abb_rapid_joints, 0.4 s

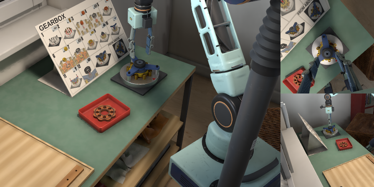R joints 8 35 -5 84 4 61 -3, 579 -110 139, 1 1 -100, -19 -98 -1, 59. Torso joints 271. Base. Camera -346 660 903, 59 -50 -63, -62 -78 4
MoveAbsJ [8.3,35.5,-4.8,83.7,3.6,60.7,-2.9], vmax, fine, tool0;
g_MoveTo 58.9;
Set_torso [271.2];
Set_base [0.0,0.0,0.0];

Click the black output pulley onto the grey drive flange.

MoveAbsJ [7.8,24.7,-5.2,87.8,2.8,67.4,-2.5], vmax, fine, tool0;
Set_base [-0.1,0.1,0.0];
